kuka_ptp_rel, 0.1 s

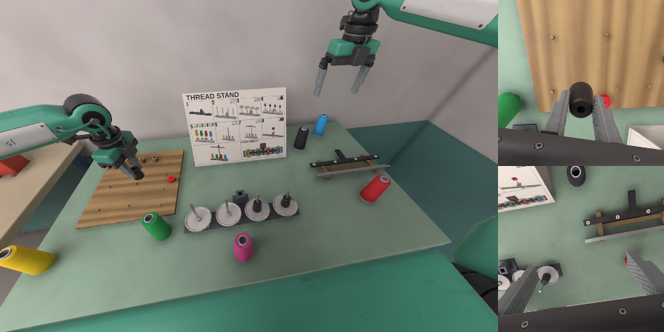R joints 131 51 -115 91 115 -98 36, 585 -351 1102, 0 0 -100, 0 -100 0, 110. L joints 104 58 -104 111 -85 85 -50, 542 300 904, 2 0 -100, 98 -22 1, 28. Torso joints 527. Base. Camera 133 -13 1317, 66 -11 -74, -16 -99 0

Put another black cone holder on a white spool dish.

L: PTP_REL {A1 0.20, A2 -1.57, A3 0.97, A4 1.99, A5 0.78, A6 0.17, A7 2.06}
L: GRIP(0.0)
